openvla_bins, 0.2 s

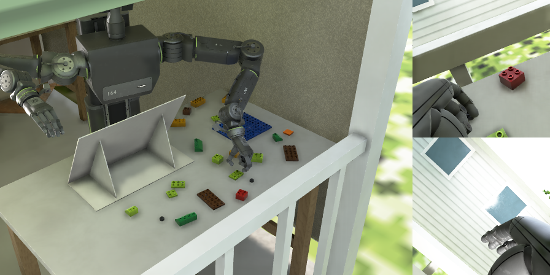R -434 -13 1404, 34 93 16, 58 -7 -81, 81, tips 13 -10 103, 18 89 104, 3 90 105, -11 90 102, -24 88 86. L 109 113 1742, -25 93 27, -75 -36 56, 25, tips 13 -13 90, 13 -65 91, 5 -37 62, -8 -34 56, -18 -33 50. Base. Camera 1077, 0 -84 -55

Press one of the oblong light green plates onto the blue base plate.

128 128 128 128 128 128 255 128 128 128 128 128 128 128 128 128 128 128 128 128 128 128 126 137 135 128 126 127 81 128 128 128 128 128 128 128 128 128 128 128 128 128 128 128 128 128 128
